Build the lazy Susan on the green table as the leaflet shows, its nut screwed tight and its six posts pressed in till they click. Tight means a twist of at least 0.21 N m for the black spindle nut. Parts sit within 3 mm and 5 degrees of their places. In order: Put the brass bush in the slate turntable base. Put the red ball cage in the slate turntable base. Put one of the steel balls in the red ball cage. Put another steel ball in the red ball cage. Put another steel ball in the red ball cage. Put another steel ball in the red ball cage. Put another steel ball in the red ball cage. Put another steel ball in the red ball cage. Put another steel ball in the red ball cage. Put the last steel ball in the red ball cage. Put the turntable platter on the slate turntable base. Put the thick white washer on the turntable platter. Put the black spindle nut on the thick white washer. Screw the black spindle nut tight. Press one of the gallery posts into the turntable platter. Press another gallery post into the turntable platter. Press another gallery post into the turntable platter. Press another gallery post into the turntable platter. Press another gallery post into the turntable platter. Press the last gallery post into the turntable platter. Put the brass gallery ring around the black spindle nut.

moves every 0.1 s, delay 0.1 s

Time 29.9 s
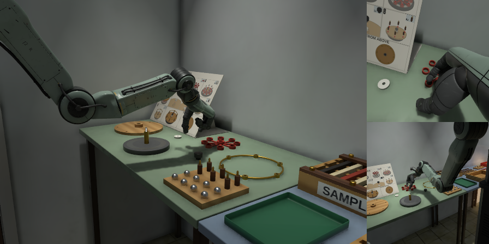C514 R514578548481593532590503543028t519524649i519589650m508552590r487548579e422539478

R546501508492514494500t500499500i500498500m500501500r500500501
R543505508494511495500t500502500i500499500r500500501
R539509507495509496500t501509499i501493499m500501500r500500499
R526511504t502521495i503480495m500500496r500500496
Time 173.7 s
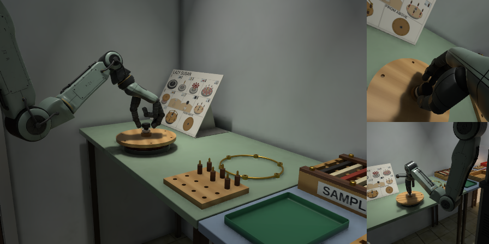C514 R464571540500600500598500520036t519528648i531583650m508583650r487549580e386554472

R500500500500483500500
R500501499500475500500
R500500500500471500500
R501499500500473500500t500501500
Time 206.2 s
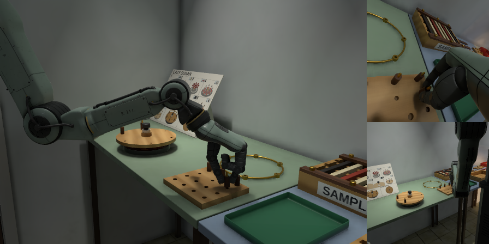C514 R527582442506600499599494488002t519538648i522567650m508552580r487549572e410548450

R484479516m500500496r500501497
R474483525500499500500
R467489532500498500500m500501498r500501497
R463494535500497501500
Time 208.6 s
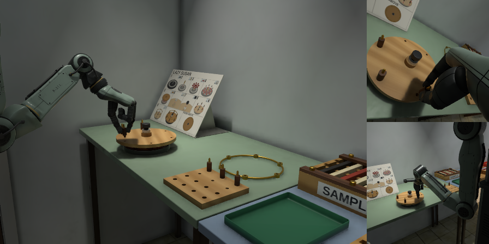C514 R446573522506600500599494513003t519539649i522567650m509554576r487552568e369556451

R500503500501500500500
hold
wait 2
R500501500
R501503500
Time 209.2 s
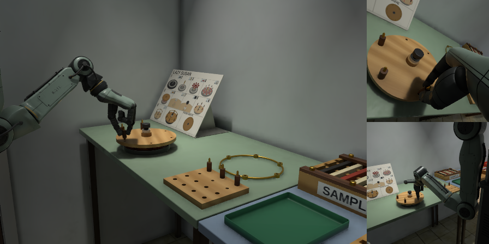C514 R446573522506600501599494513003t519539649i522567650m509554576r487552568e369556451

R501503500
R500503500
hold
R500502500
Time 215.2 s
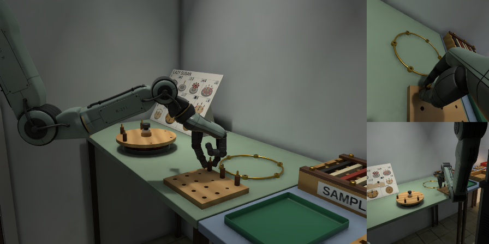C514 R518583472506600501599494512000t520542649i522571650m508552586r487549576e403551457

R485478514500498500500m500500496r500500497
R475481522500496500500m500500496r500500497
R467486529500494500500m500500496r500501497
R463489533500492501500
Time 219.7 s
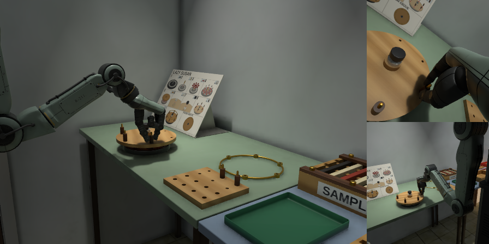C514 R470576516505600503589494546003t520540649i522572650m508554576r487552568e375556456

R502486498t500499500i500501500
R511483489500501500500t500495500i499505500m500500501r500500501
R521484479500503500500t500491500i499509500m500500502r500498505
R530490470500505500500t500489500i499511500m500499509r500499506
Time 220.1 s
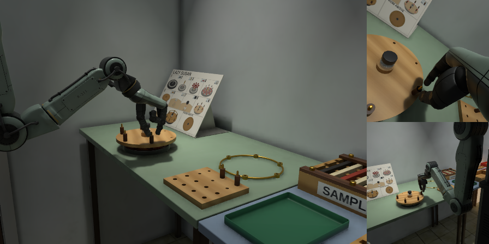C514 R473570513506600503589494545008t520537649i521576650m508554576r487552568e378556458

R537495465500507500500i499507500m500499506r500499506
R539499463499509500500m500497506r500499506
R538500462499511500500m500499505r500498505
R538500462499511500500m500499504r500499504
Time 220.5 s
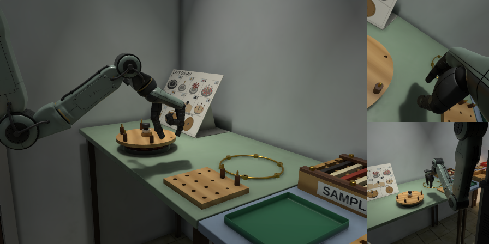C514 R489569497505600502594494534020t520528648i520584650m508551584r487549577e386555459

R539500462499511499500
R539500462500511499500m500501502
R538501463500511499500
R538501463499511499500
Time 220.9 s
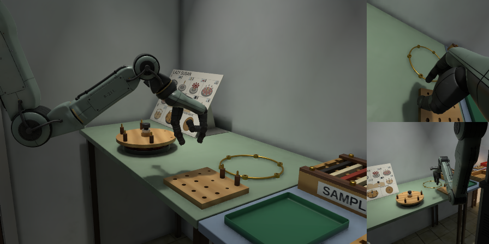C514 R508569478505600502599494516021t520528649i520585650m508552588r487549580e400552458

R538501463499510499500m500501501
R536505465499508499500
R532509469499505499500
R521512480499503499500
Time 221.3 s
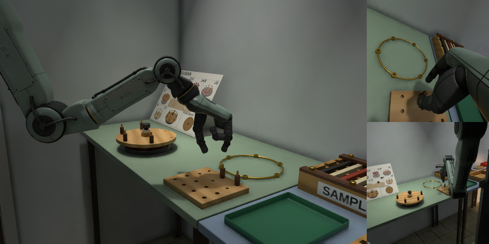C514 R522570464505600501600495505021t520528649i520585650m508552589r487549580e409549456

R510512491
R503508498
R500503500
hold
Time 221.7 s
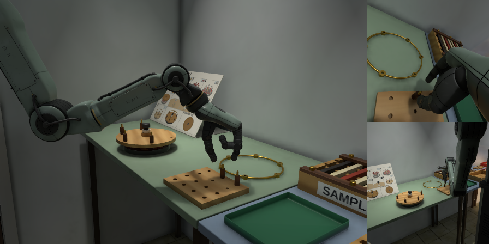C514 R527574459506600500600494503021t520528649i520585650m508552589r487549580e412548454

hold
R500508501t500501500i500497500
R500516501t499504500i500494500
R499520500i500494500
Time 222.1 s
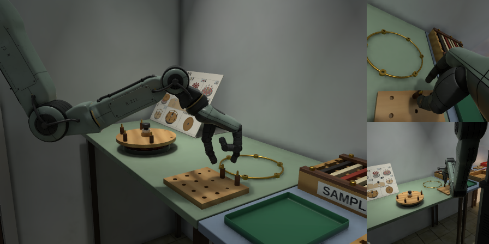C514 R527577460506600500600494503020t520528648i520583650m508552589r487549580e412548454

R500519500t500504500i501494500
R500513500t500504500i501494500
R500507500t500504500i500494500
R500503500t500504500i500494500
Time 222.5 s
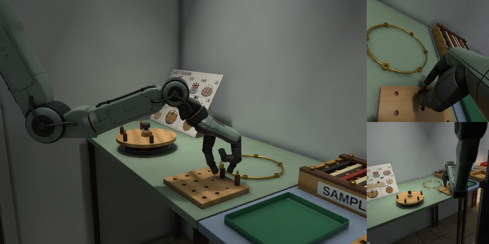C514 R527584460506600500600494503011t519534649i521575651m508552589r487549580e410549454

Rt500504500i501494500
Rt500504500i501493500
Rt500504500i501494500
Rt500502500i500496499
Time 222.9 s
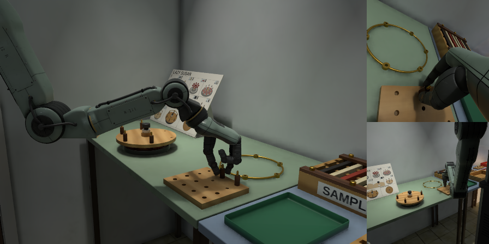C514 R527584460506600500600494503004t519538649i522569651m508552589r487549580e409549454

Rt501507498i501492497m500500498r500500498
Rt501512496i502488495m500499496r500500496
Rt501513496i502488495
R500499500t501514496i502487495m500500496r500500496
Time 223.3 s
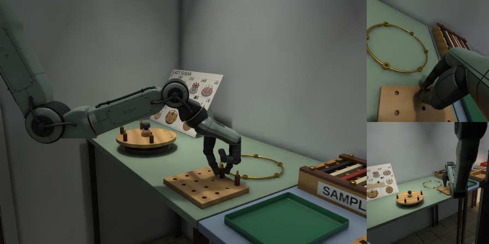C514 R527584460506600500600494503002t519538648i522567650m508552586r487549577e409549454

R500493500m500500496r500500497
R499486502m500500496r500500497
R494480511500499500500m500500496r500501497
R488479522
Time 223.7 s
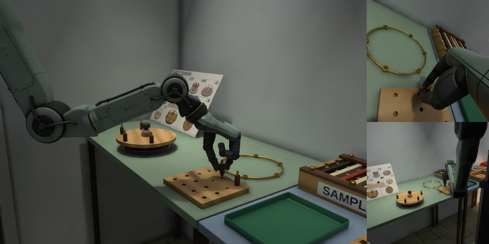C514 R525579462507600500600493504002t519539648i522567650m508552581r487549572e409549455

R482482534500497500500m500500496r500501497
R477488544500494501500
R476491547500492501500i502487496m500501497r500501497
R476493547500492501500
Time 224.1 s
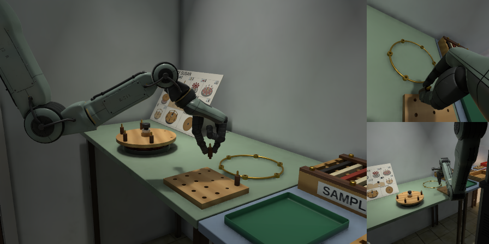C514 R518573477506600500599494510002t519539648i522567650m508552577r487550569e406550458

R476494547501491500500
R476493547501490500500
R475494547500491501500
R475494547500491501500
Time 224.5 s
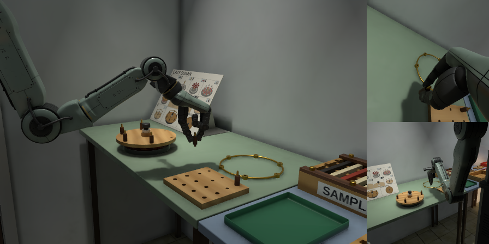C514 R507570498507600501597493523002t519539648i522567651m508553576r487551568e401551463

R476493547501491501500
R476493547501491501500
R476494547501492500500
R476497546501493500500
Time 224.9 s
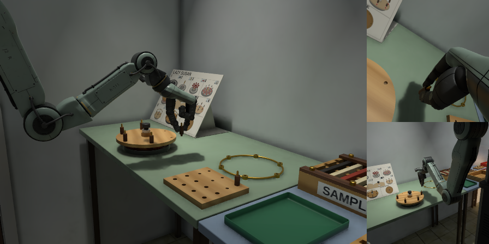C514 R496567519506600502593494536002t519539648i522567651m508553576r487551568e399551467

R480503539501495501500
R485510530
R492514516500499500500
R497515505
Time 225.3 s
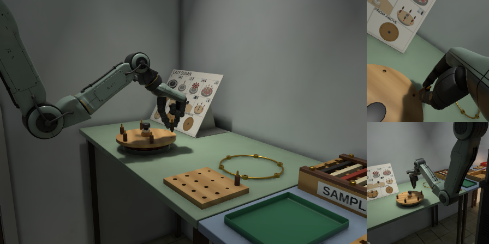C514 R488571535506600502591494541002t519539648i522567651m508553576r487551568e396552472

R499509500
Rt503513496m500501499r500501500
hold
hold
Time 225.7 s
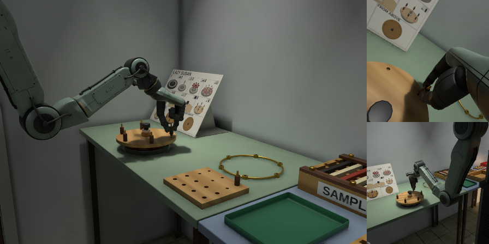C514 R488573535506600502591494541002t520539648i522567651m508554576r487551568e395552471

R500501500
R500503500
R500503500
R500503500
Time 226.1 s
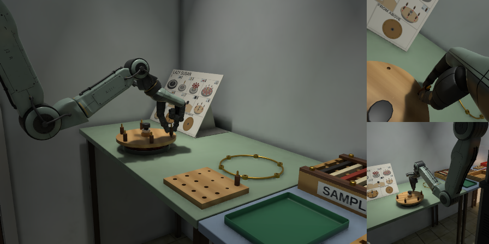C514 R488574535506600502591494542002t520539648i522567651m508554575r487552568e395552471

hold
R499502500
R500502500
R500502500
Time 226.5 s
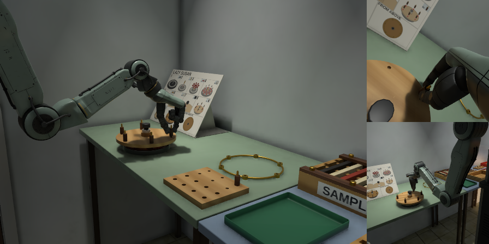C514 R488575535506600502591494542002t520539648i522567651m508554575r487552568e394552471

R500503500
R500503500
R500503500
R500503500
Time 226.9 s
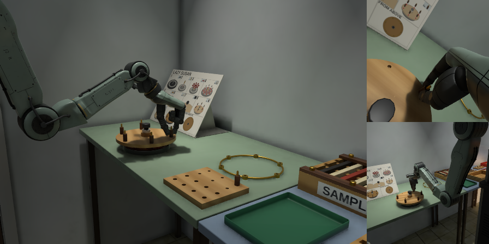C514 R488576535506600502591494542002t520539648i522567651m508554575r487552568e394552470

R500503500
Rt500512497i502486495
hold
hold
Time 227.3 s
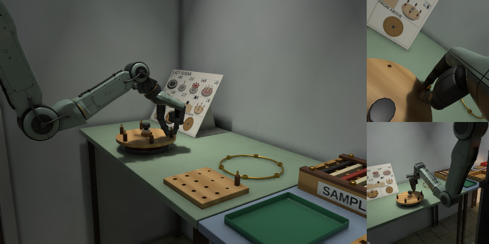C514 R488576535506600502591494542002t520539648i522567651m508554575r487552568e394552470

hold
hold
Rt500506499i501493498
R500501500t500500499i500499500
Rt500499500i500501500
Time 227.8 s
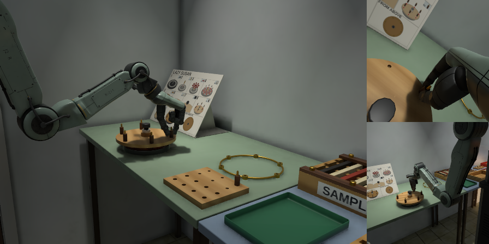C514 R488576535506600502591494541003t520539648i522567651m508554575r487552568e394552470

R500500500
R500494500t500499500i500501499
R501487498i500501500
R506483488t500496500i499506500m500500501r500500501
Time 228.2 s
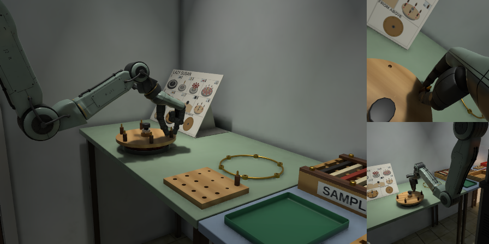C514 R488576535506600502591494542006t519537649i522569651m508554575r487552568e394552471

R513484477500501500500t500492500i498511500m500500502r500498505
R520489465500504500500t500490500i498513499m500498509r500497508
R524494457500505500500t500492500i499510499m500499506r500497508
R525498454500507500500t500496500m499499508r500499506
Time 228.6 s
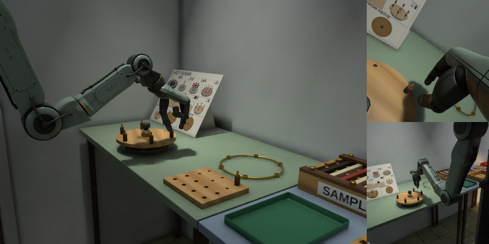C514 R495569523506600502592494538020t519528648i520581650m509552581r487549574e398552468

R525499454500508500500t500499500i500502500m499500506r500500504
R525500454500509500500t500501500m500500506
R525500455500509500500t500502500m500500503
R525501455499509500500
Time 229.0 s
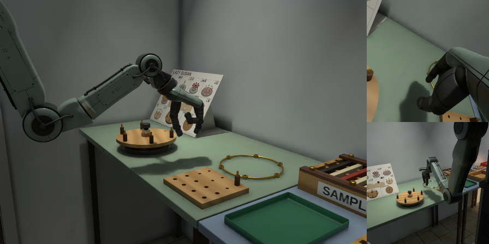C514 R504569505506600503596494528024t519526648i520585650m508552588r487548579e400551465

R525501454499509500500
R525500454499509500500
R525499455499510499500
R525500455499510499500
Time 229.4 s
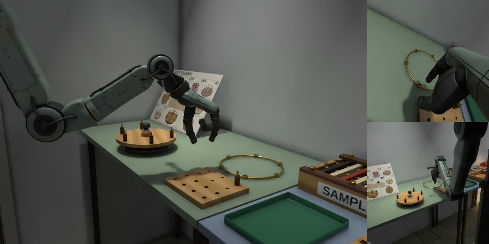C514 R516569482505600501599495513022t519527648i520585650m508552589r487549579e408549459

R525500455499509499500
R524500455500508500500
R525501455500507500500
R523505458499505499500
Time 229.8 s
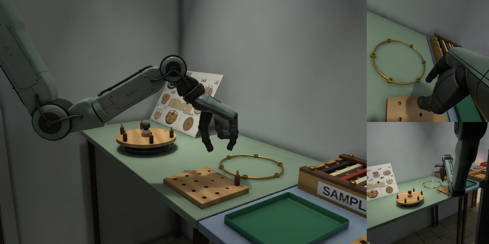C514 R526569464505600501600495502022t519527648i520585650m508552589r487549579e414547456

R520509464499504499500
R513511476
R506512489
R501508498
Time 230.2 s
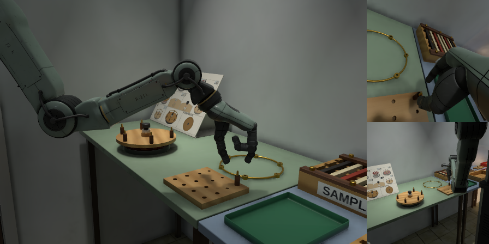C514 R534573448505600500600495496022t519527648i520585650m508552589r487549579e419544451

R500502500
hold
hold
R500508501t500501500
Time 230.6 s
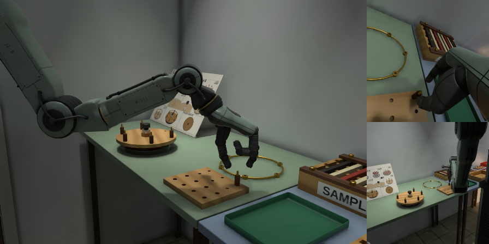C514 R535574447506600500600494496022t519527648i520585650m508552589r487549579e419544450

R499516501t500504500i500496500
R499520500
R500520500t500504500i500496500
R500515500t500503500i500496500
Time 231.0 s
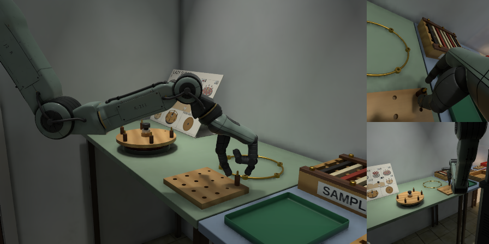C514 R535581447506600500600494496017t519531648i520582650m508552589r487549579e418545451

R500508500t500503500i500496500
Rt500503500i500496500
Rt500504500i501496500
Ri501496500
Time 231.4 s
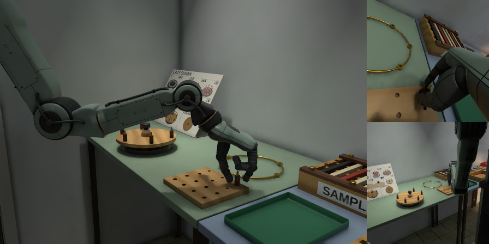C514 R535585447506600500600494496011t520534648i521577650m508552589r487549579e417545451

Rt500504500i501496500
Rt500504500i500496500
Ri500496500
Rt500504500i500496500
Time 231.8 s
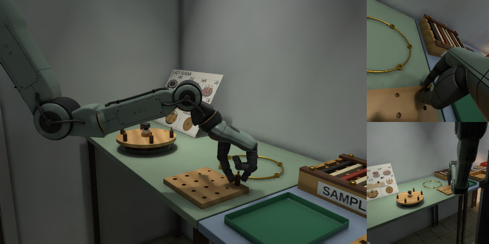C514 R535584447506600500600494496004t520539649i521572650m508552589r487549579e417545451

Rt500501500i500498500
R500499500t500503499i500497499
R500494500t500507497i501493497m500500497r500500497
R499487502t501511497i502490497m500500496r500500496
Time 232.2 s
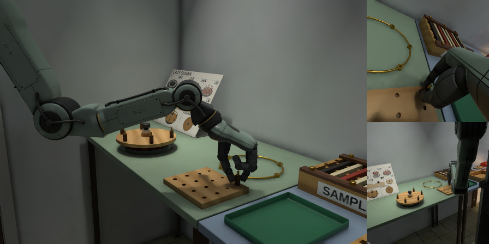C514 R535583447506600500600494496002t520540648i521570650m508552588r487549579e417545451

R498481511
R496480523500499500500i501491497m500500496r500500497
R494484537500497500500t501511497i501489497m500500496r500500497
R492490546500496501500t502512496i502488496m500500496r500500497
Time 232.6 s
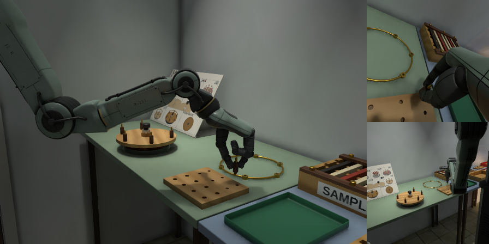C514 R533576457507600500600493498001t519541648i521570650m508552583r487549574e417545454

R491493550500495501500m500500496r500501497
R491495551500493500500i502489496m500500496r500501497
R491496551500491500500m500500496r500501497
R490496551500491500500
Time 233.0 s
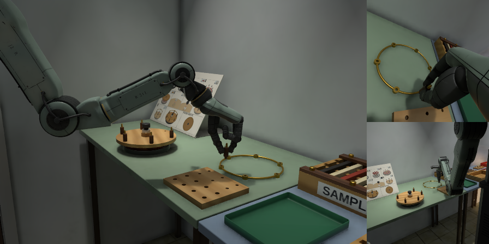C514 R530573477507600500600493506001t519541648i522569650m508552578r487550571e416546459

R488496550501491500500t502512497m500501498r500501498
R485496549501491501500
R482495549500490501500
R480495548500490500500r500501499
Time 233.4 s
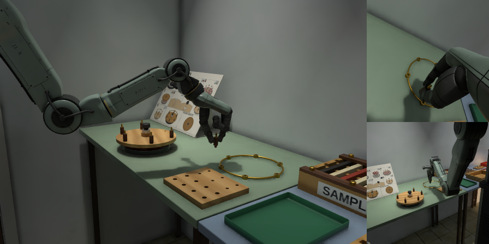C514 R524571499506600501598494520001t519541648i522569650m508553576r487551568e415546466

R478496546501490500500
R475496545501490500500
R473495543501491500500
R470496542501491501500
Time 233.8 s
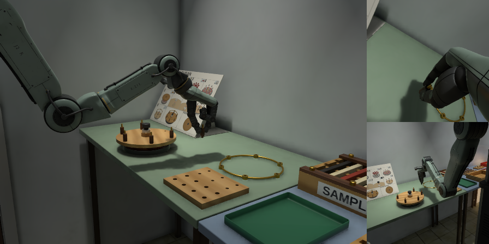C514 R514569520506600502594494534001t519541648i522569650m508553576r487552567e412546471

R468496540500491501500
R466496539500491500500
R465495538501491500500
R465496537501491501500
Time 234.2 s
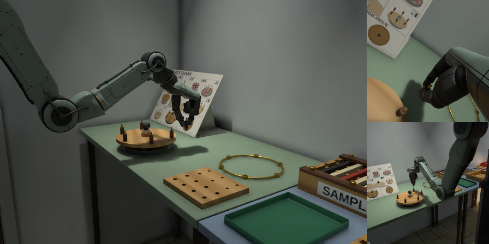C514 R498567540506600503587493548001t519541648i522569650m508553576r487552567e405548477

R465497537500493501500
R466500537500495501500
R471506531
R478512523501498500500
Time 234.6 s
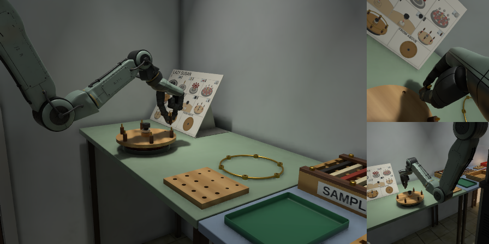C514 R483568556505600503583494555001t519541648i522569650m508553576r487552567e400548481

R488515512501499500500
R496514503
R500509500
Rt503512496m500501500
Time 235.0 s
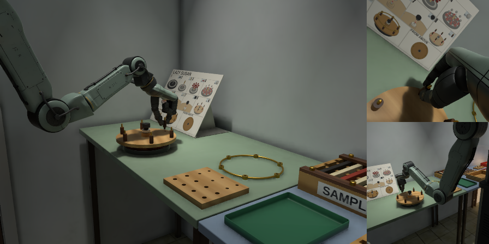C514 R480573559505600503583494555001t519541648i522569650m508553576r487552567e398549480

hold
hold
hold
R501500499
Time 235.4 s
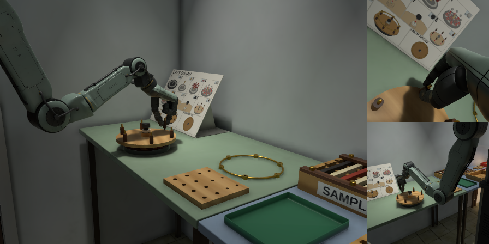C514 R480573559505600504583494555001t520541648i522570650m508554576r487552567e398549480

R502501498
R501502499
R500502500
R500502500
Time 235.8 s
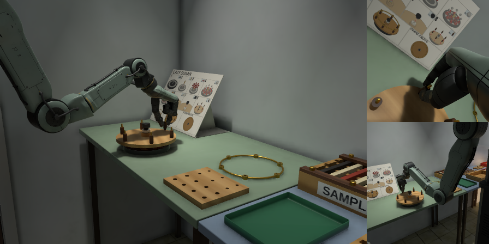C514 R481574558505600504583494555001t520541648i522570650m508554576r487552567e398549480

R500502500
R500503500
hold
R500502500
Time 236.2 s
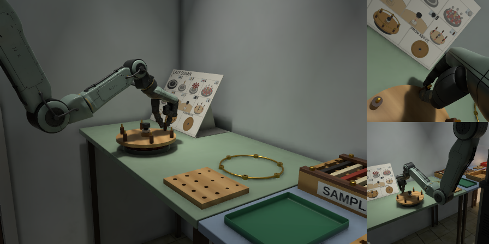C514 R481575558505600504583494555001t520541648i522570650m508554576r487552567e397549480

R500503500
R500503500
R500503500
R500503500
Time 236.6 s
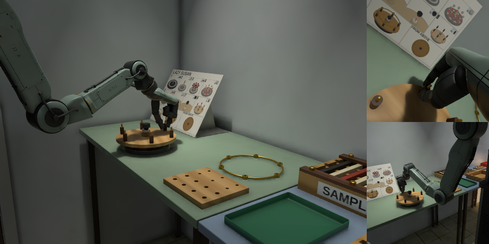C514 R481576558505600504583494555001t520541648i522570650m508554576r487552567e397550479

R500503500
hold
hold
hold
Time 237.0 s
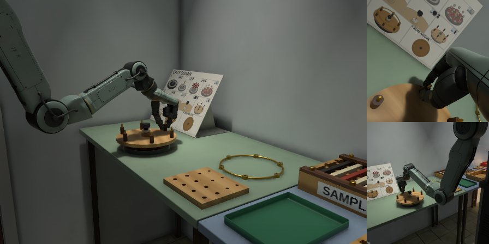C514 R481577558505600504583494555001t520541648i522569650m508554576r487552567e397550479

Rt501506498i500495498
R500501499t500501500i500500501
Rt500499500i500501500
R500500500
R500496500t500499500i500500499
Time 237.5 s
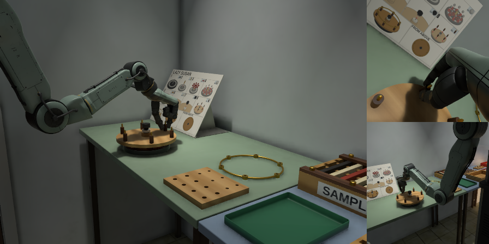C514 R481577558505600504583494555004t520540648i522571650m508554576r487552567e397550479

R500490500t500499500i500501500
R500483500t500495500i499505500m500500501r500500501
R500479500t500491500i499509500m500501504r500498505
R500482500t500490500i498511500m500498508r500497508
